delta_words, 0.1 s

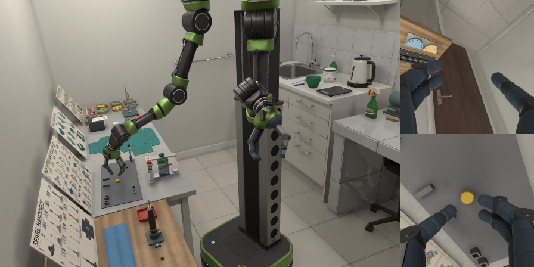R -514 840 1495, 1 100 0, 99 0 -16, 29, tips 0 -24 146, 12 23 147, -12 22 147. L 176 477 895, -7 79 -61, 81 -31 -49, 67, tips 0 42 145, 12 -42 147, -12 -41 147. Base. Camera 1705, -3 40 92, 100 8 0

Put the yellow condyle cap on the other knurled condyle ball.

R left 2 down 20 ccw 2 close 1t500500500i500500500m500500500 L right 0 tipaway 0 open 1t500500500i500500500m500500500 B500500500
